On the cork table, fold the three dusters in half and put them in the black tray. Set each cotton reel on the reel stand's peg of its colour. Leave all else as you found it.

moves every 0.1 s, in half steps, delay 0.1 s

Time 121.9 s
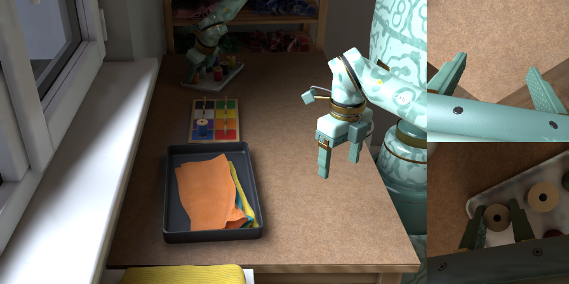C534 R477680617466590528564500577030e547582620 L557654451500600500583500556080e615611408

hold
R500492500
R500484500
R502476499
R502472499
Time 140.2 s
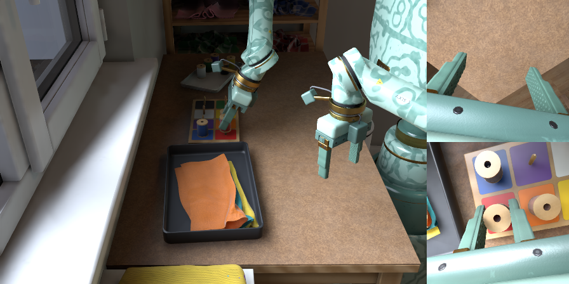C534 R500673527456590502503500600029e537580584 L557654451500600500583500556080e615611408

R500514500
R501512502
R501510502
R500506500
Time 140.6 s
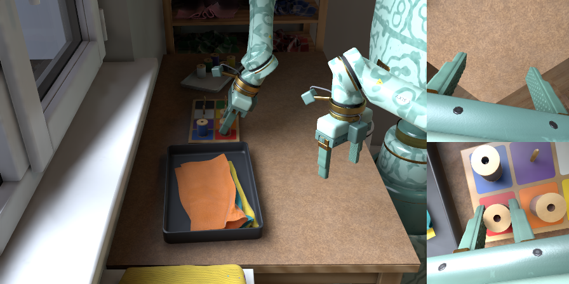C534 R500677527456590502503500600029e538583583 L557654451500600500583500556080e615611408

R500502500
hold
hold
R500502500500500500512
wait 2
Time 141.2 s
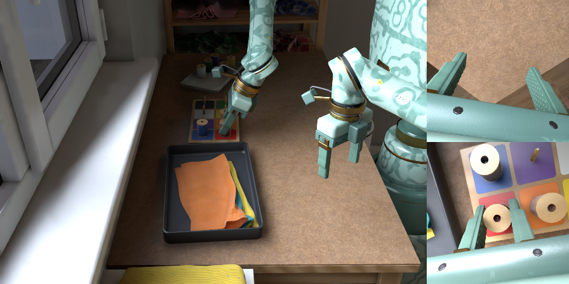C534 R500677527456590502503500600034e538583583 L558654451500600500583500556080e615611408

hold
hold
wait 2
R503494500
R506488501
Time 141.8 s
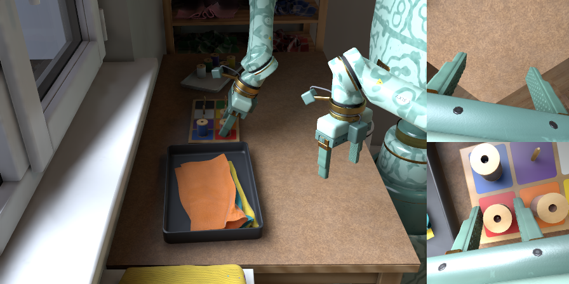C534 R500677527456590502503500600041e538583583 L557654451500600500583500556080e615611408

R510484500
R513480501
R514472499
R516466501
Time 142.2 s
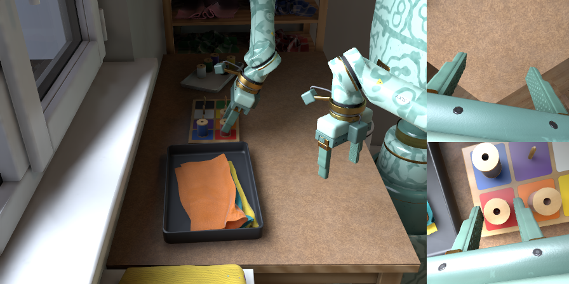C534 R502673527456590502503500600041e537581584 L557654451500600500583500556080e615611408

R521458505
R521454512
R515466521500504500500
R505482531500510500504
